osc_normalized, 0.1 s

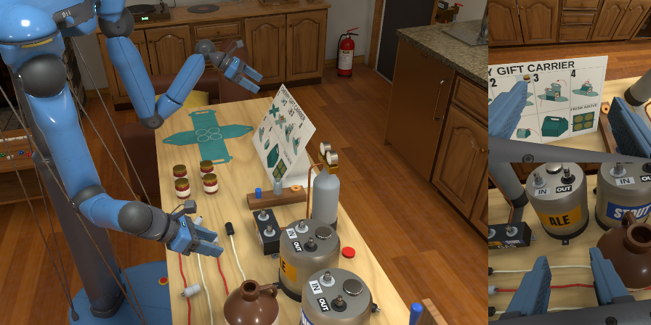R 518 -349 273, 67 38 -64, 49 -87 0, 46. L 510 372 394, 82 5 -57, 6 -100 0, 94. Base. Camera 779 -1107 1051, -18 81 -56, 98 19 -5

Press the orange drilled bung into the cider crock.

[0.000, 0.000, 0.000, 0.000, 0.000, 0.000, 0.02, 0.000, 0.000, 0.000, 0.000, 0.000, 0.000, -1.00, -0.013, 0.002, 0.064]
